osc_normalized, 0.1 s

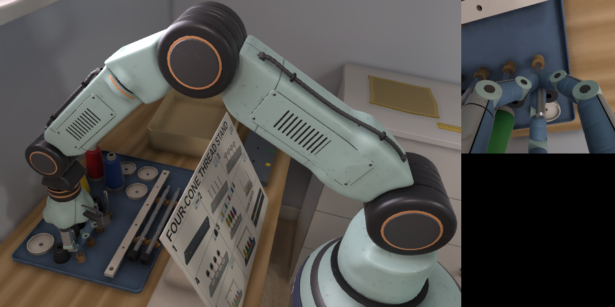R 572 25 73, 1 0 -100, 66 75 1, 1, tips 0 -7 145, 8 3 146, -9 5 146. Base. Camera 185 462 751, 13 -78 -61, -96 -24 10

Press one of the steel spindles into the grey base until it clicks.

[0.002, 0.000, 0.129, 0.000, 0.000, 0.000, 0.96, 0.000, 0.000, 0.000, 0.000, 0.000, 0.000, 0.000, 0.000, 0.000, 0.000, 0.000, 0.000]
